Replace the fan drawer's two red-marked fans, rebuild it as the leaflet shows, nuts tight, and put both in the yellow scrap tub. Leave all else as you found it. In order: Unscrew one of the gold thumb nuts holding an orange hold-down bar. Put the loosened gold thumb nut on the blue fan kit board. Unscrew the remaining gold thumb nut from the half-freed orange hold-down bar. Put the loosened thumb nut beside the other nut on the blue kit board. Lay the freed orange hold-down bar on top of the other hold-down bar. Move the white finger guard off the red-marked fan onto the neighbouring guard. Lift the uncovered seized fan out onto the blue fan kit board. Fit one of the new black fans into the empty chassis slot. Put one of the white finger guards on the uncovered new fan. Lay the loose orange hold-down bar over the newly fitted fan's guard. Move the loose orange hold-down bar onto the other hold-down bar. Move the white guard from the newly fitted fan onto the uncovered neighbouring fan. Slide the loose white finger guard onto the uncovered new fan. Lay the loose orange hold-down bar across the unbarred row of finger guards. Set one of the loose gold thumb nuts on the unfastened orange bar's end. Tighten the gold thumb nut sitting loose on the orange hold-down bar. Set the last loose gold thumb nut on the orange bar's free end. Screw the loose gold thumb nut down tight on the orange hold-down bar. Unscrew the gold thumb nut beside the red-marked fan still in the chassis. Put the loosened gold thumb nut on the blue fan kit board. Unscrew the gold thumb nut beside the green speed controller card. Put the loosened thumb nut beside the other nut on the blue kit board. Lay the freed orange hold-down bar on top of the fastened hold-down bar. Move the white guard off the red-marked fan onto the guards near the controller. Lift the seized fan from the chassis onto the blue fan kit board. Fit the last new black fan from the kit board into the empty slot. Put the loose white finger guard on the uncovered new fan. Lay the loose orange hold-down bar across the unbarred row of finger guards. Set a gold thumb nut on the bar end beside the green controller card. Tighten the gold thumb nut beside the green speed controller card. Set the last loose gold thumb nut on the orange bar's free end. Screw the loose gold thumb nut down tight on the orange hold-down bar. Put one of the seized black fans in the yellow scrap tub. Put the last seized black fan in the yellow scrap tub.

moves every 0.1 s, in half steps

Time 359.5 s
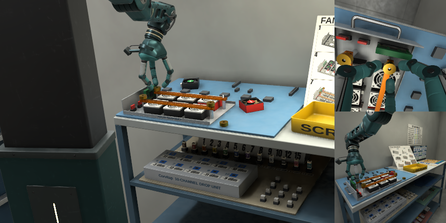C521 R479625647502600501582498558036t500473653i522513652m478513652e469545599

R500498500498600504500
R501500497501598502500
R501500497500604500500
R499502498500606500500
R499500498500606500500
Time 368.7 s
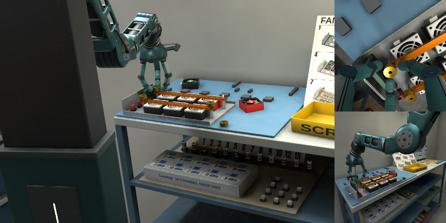C521 R479627647500600500489500401033t500475653i521512653m478513653e455575568

hold
hold
R499500498500498500500t500504500i497498500m504498500
R499500498498496501500t500506500i495497500m505497500
R499500498498496501500t500506500m505497500
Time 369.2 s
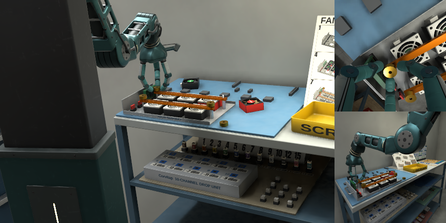C521 R479627647500600500490500400030t500477653i520512653m480512653e455575568

R500500500500494500500t500506500i495497500m505497500
R500500500500492500500t500501500i495497500m502499500
R500500500500484500500t500505498i495497498m506496497
R499500498498448501500t500513493i484491490m518490489
R500500500498408501500t500519490i479488486m523487485
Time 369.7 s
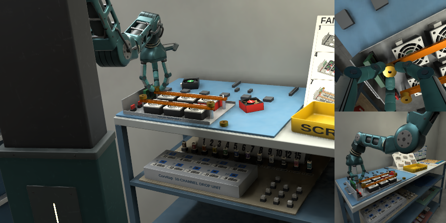C521 R479627647500600499510499400020t500481653i515509653m484509653e456574569

R500500500500386500500t500519490i479488486
R500498500501378502500t500521489i477487485m524486485
R500498500501376502500t500523487i475485482m526485482
R501498502501376502500t500524486i473484481m527484481
R498498501501376502500i474484481
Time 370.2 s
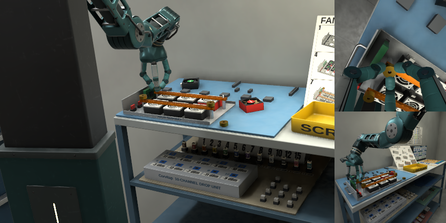C521 R479627647501600500592499461018t500482652i515508652m485509652e466564581

R498498501500376500500t500524487
R498498501501376497500
R500498500502376496500
R499498498506376494500
R499498498508374493500e475466536
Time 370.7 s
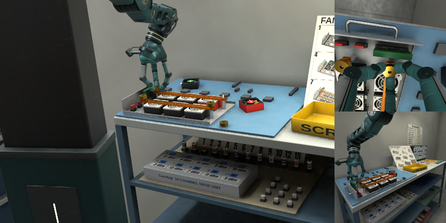C521 R479627647502600504575496566018t500482652i515508652m485509652e469543600

R499498498503376493500
R499498498499378494500i474484481m526484482
R500500500493376497500
R500500500490378499500e460520499
R500498500492388498500i474484481m526484482
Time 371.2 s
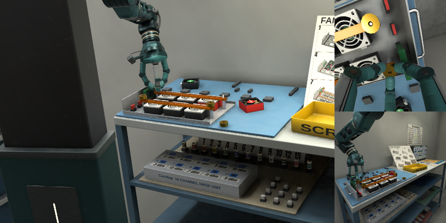C521 R479627647500600503474497596018t500482652i515508652m485509652e460541604

R500498500495400499500i474484481m526483481
R500500500497404499500i474483481m526484482
R500500500499394498500t500523487i475484482m525484483
R502500499502382499500t500519490i481487487m519487488
R502500499500376500500t500520489i479485485m521486486
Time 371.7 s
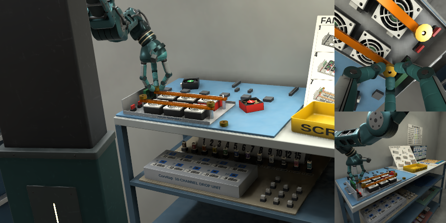C521 R479627647500600500406500533018t500482652i515508652m485509652e452562589

R502500499500376500500t500523488i476484483m524484484
R502500499500378500500t500524486i474483481m526483482
R502500499501378502500i475483481m525483482
R502500499501382502500i475483481m525483482
R502500499503394501500i475483481m525483482
